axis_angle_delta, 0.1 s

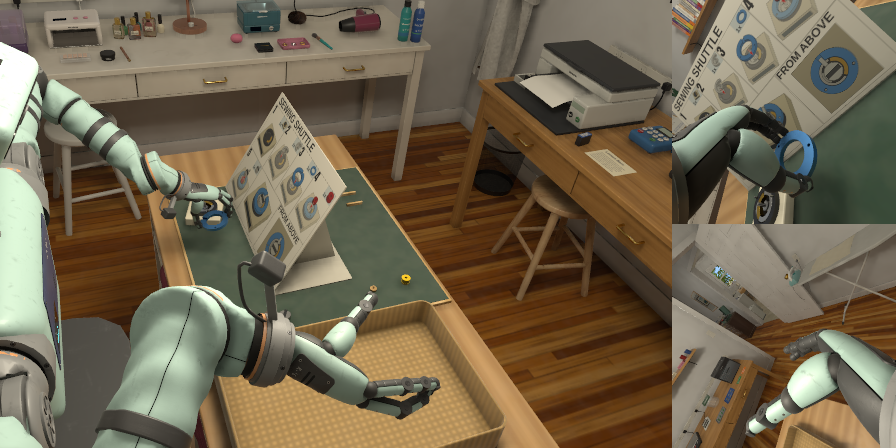R 411 -353 525, 93 34 -13, 27 -88 -38, 81, tips 13 -10 103, 18 89 104, 3 90 105. L 382 415 100, 18 9 -98, -97 -14 -19, 56, tips 13 -6 105, 18 -74 105, 3 -75 105. Base. Camera 179 -686 979, 33 71 -62, 93 -36 8

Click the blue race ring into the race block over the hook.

right position: 0.0 0.0 0.0; rotation: 0.34 0.85 -0.40 0.1
left position: 0.0 5.7 0.1; rotation: -0.16 0.18 0.97 7.7; gripper: 4.1; thumb: 0.1 -1.0 0.0; index: -0.1 0.6 0.0; middle: 0.0 0.4 0.0
base: 0.0 0.0 0.0
